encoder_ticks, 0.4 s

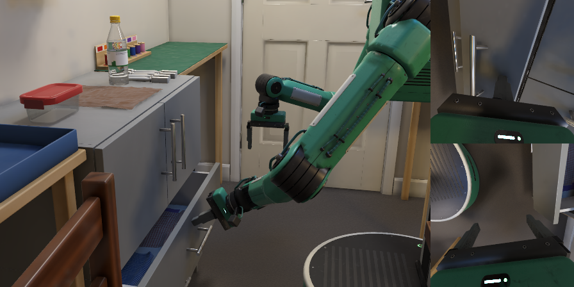R joints 12 27 -31 116 32 -110 131, 439 -200 589, 0 0 -100, 100 0 0, 108. L joints 37 24 -92 79 -27 -59 16, 605 104 444, 86 1 -51, 51 0 86, 0. Torso joints 477. Base. Camera 249 1363 1127, 22 -92 -32, -97 -23 0
2189,2359,1690,3371,2407,799,3540,108,2473,2321,1004,2948,1744,1375,2234,0,477,0,0,2048

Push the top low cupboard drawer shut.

2189,2359,1690,3371,2407,800,3540,108,2493,2303,1006,2902,1759,1410,2234,0,478,0,0,2048
